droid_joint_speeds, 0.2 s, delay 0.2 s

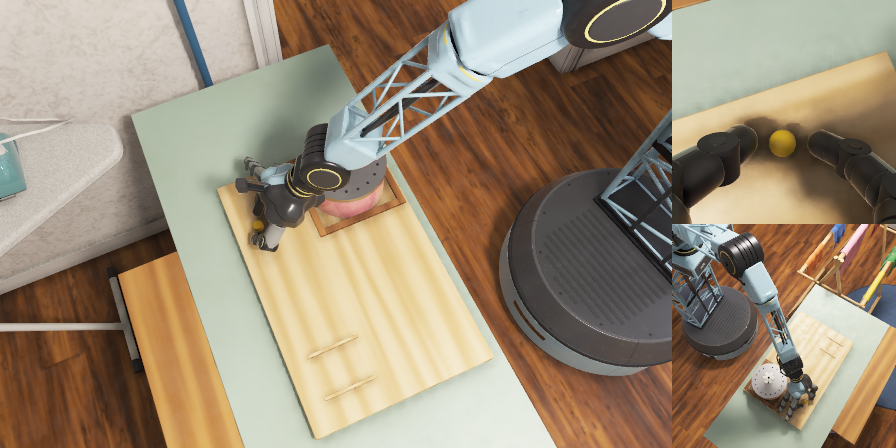R joints 17 63 -9 81 20 5 81, 892 -380 50, 45 -27 -85, -50 -87 2, 38, tips 0 -32 175, 30 123 158, 0 28 177, -30 124 158. Torso joints 560. Camera 990 136 1076, -20 -38 -90, -85 52 -3

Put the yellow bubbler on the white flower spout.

[0.00, 0.00, 0.00, 0.00, 0.00, 0.00, 0.00, 0.79, 0.000, 0.010, -0.003, 0.000, 0.001, -0.003, 0.000, 0.000, 0.002, 0.000, -0.002, -0.001, 0.000]
